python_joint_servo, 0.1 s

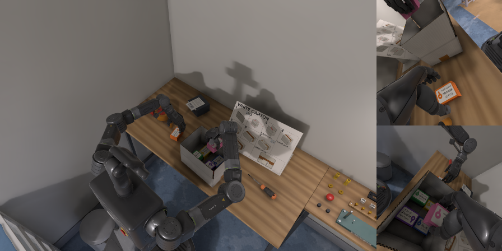R joints 79 12 -60 66 86 -86 -39, 536 3 1031, 0 -14 -99, 3 99 -14, 50, tips 16 13 124, 21 78 125, 4 78 125, -13 76 122, -27 75 109. L joints 64 47 -61 65 96 -77 -65, 536 324 899, -4 14 -99, -25 96 14, 76, tips 15 -1 125, 21 -92 126, 4 -92 125, -13 -93 122, -27 -91 109. Torso joints 329. Base. Camera -134 -522 2273, 42 45 -78, 70 -71 -3
right.servo_j([1.376, 0.208, -1.055, 1.147, 1.495, -1.503, -0.686])
right.gripper.move(0.050)
right.move_thumb(0.016, 0.013, 0.124)
right.move_index(0.021, 0.078, 0.125)
right.move_middle(0.004, 0.078, 0.125)
right.move_ring(-0.013, 0.076, 0.122)
right.move_little(-0.027, 0.075, 0.109)
left.servo_j([1.124, 0.823, -1.059, 1.140, 1.674, -1.349, -1.127])
left.gripper.move(0.076)
left.move_thumb(0.015, -0.001, 0.125)
left.move_index(0.021, -0.092, 0.126)
left.move_middle(0.004, -0.092, 0.125)
left.move_ring(-0.013, -0.093, 0.122)
left.move_little(-0.027, -0.091, 0.109)
torso.move(0.329)
base.move(0.000, 0.000, 0.000)

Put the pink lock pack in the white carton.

right.servo_j([1.287, 0.214, -1.076, 1.128, 1.450, -1.431, -0.744])
right.gripper.move(0.035)
right.move_thumb(0.015, 0.031, 0.122)
right.move_index(0.021, 0.068, 0.124)
right.move_middle(0.004, 0.073, 0.124)
right.move_ring(-0.013, 0.074, 0.121)
left.servo_j([1.124, 0.822, -1.059, 1.139, 1.674, -1.350, -1.128])
left.move_thumb(0.015, -0.001, 0.124)
left.move_ring(-0.012, -0.093, 0.122)
left.move_little(-0.028, -0.094, 0.107)
base.move(0.000, 0.000, -0.001)
